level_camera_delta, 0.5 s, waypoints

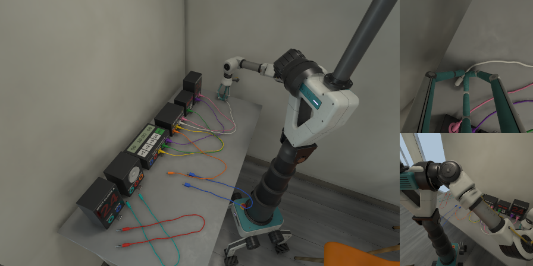R 217 1018 1321, -5 100 2, -36 1 -93, 1, tips 0 -12 199, 1 2 199, -6 3 198. Base. Camera 1029, 3 73 68, 100 -4 0

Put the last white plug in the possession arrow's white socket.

R491450487500498500527t500522491i474484484m524486488
